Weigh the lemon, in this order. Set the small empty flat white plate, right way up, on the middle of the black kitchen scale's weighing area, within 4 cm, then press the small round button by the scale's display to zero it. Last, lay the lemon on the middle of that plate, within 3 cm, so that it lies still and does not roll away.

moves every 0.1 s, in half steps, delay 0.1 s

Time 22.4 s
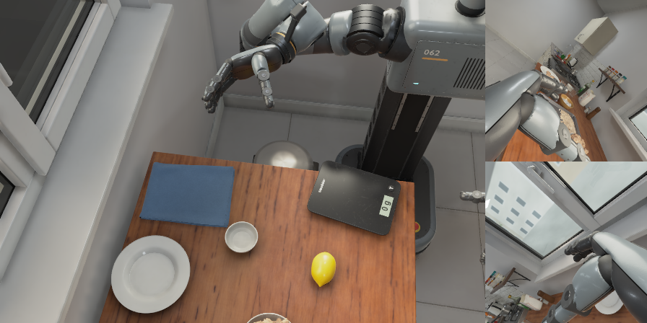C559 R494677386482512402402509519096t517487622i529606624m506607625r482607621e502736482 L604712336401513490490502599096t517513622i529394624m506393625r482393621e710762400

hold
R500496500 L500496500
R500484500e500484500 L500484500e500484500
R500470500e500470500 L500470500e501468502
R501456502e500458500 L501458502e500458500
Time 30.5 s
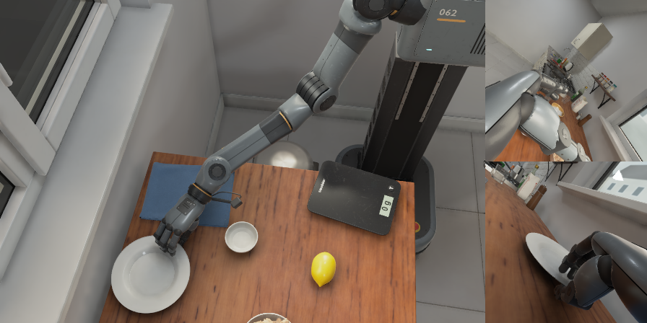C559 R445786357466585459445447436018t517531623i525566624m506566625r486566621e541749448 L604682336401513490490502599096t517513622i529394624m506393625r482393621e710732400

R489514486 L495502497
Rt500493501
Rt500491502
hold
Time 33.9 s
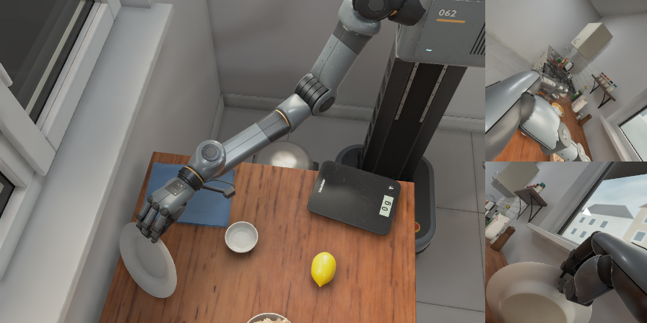C559 R441748351450563440460422452000t517540621i524554624m506555624r487557621e540748447 L604682336401513490490502599096t517513622i529394624m506393625r482393621e710732400

R504456505494500505500t502517493i499486494m500493497
R503478503497500503500t502518493i499486494
Rt503520492i499484493r500497499
R501494502498500501500
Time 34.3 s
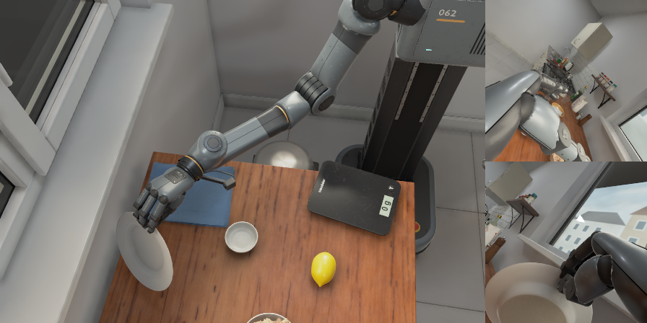C559 R441739352448558438462419456000t517540621i524553624m506553624r487555620e540749448 L604682336401513490490502599096t517513622i529394624m506393625r482393621e710732400

Rt503521491i499483493m500493497
R503496500498500501500t503522490i499483492
Rt503523489i499482491m500493496r500497499
hold
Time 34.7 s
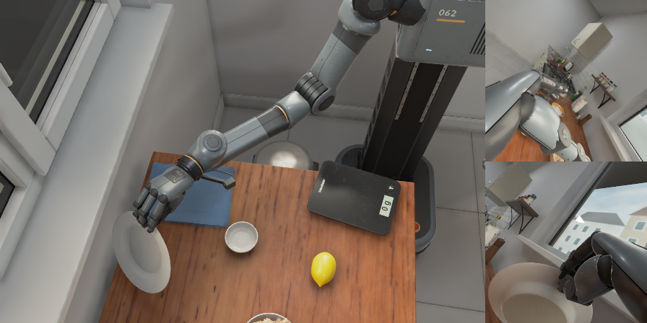C559 R441738352447558438463418456000t517540622i524553625m506553624r487555620e540749448 L604682336401513490490502599096t517513622i529394624m506393625r482393621e710732400

hold
hold
R503496503
R504496505
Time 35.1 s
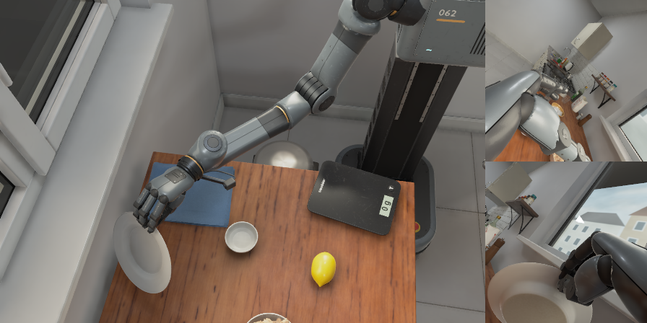C559 R441739352447558438463418456000t517540621i524553624m506553624r487555620e540749448 L604682336401513490490502599096t517513622i529394624m506393625r482393621e710732400

hold
hold
hold
R519484508498496501500
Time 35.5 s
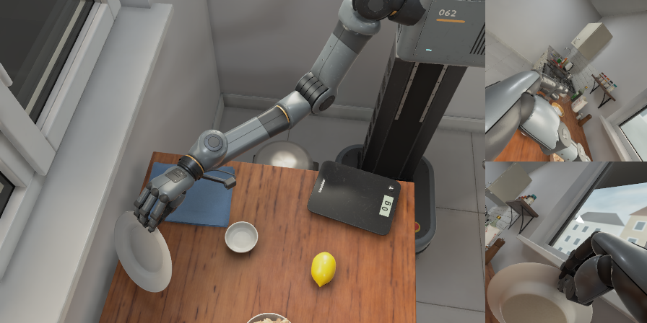C559 R442739352447558438463418456000t517540621i524553624m506553624r487555620e540749448 L604682336401513490490502599096t517513622i529394624m506393625r482393621e710732400

R539474517498490501500
R563462527498484501500
R579454534498478501500t504523490r500496498
R587450535500476500500
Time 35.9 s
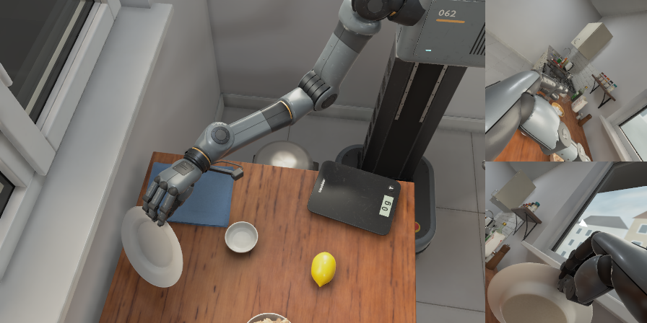C559 R449734355451557434466418454000t517540621i524553624m506553624r487555620e543751453 L604683336401513490490502599096t517513622i529394624m506393625r482393621e710732400

R590450535500474500500
R591452537498474501500e505506573
R594458537498474501500e503502580
R598466539499472498500e514502566
